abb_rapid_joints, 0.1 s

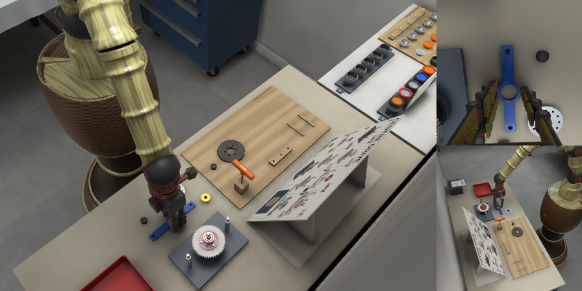R joints 24 21 38 87 0 34 74, 544 -229 22, 0 0 -100, -99 14 0, 39. Torso joints 248. Base. Camera 908 -507 1039, -34 45 -83, 79 61 1
MoveAbsJ [24.2,20.9,37.5,87.4,0.1,34.2,73.9], vmax, fine, tool0;
g_MoveTo 39.5;
Set_torso [248.2];
Set_base [0.0,0.0,0.0];

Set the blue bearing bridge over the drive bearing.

MoveAbsJ [24.2,19.4,36.8,88.0,0.1,35.7,73.9], vmax, fine, tool0;
g_MoveTo 0.7;
Set_base [0.0,-0.1,0.0];
